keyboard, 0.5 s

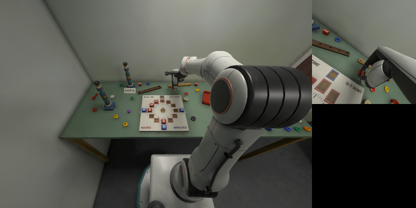R 143 546 635, -1 100 0, -6 0 100, 9, tips 22 44 176, 22 86 178, 9 63 89, -15 60 80, -31 60 72. Base. Head 0 50. Camera 1410, 0 77 64, 100 0 0

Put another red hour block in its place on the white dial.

> a6 r13 s31 e21 x9
